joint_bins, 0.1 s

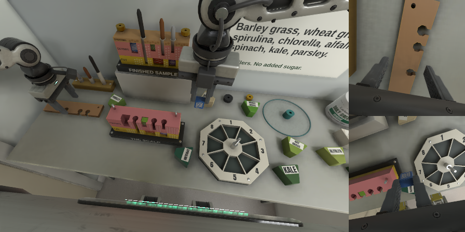R joints 108 22 -105 111 -77 77 93, 364 -39 185, 0 -1 -100, -13 -99 1, 24. L joints 91 71 -116 92 90 -65 -72, 417 426 40, 0 0 -100, -100 4 0, 67. Torso joints 421. Base. Head 5 57. Camera 110 6 481, 54 5 -84, 9 -100 0

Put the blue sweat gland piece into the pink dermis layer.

126 111 131 116 130 129 132 2 128 128 128 128 128 128 128 155 128 128 128 128 128 128
